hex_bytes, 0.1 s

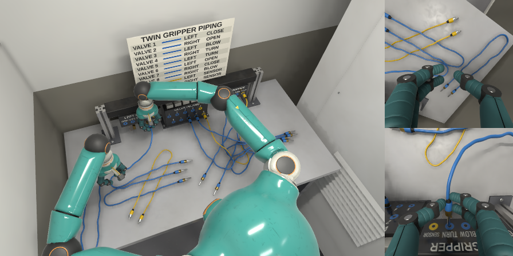R -168 992 706, 0 100 1, -94 1 -35, 6, tips 0 -13 145, 12 9 147, -12 11 147. L -268 928 422, -1 100 0, -69 0 -73, 15, tips 0 17 146, 12 -16 146, -12 -15 147. Base. Camera 1128, 2 82 58, 100 -2 0

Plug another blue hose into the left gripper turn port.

7E780080C800800800FFF800800800800800800800800800800800800800800800E11800800800800800800800800800800800800
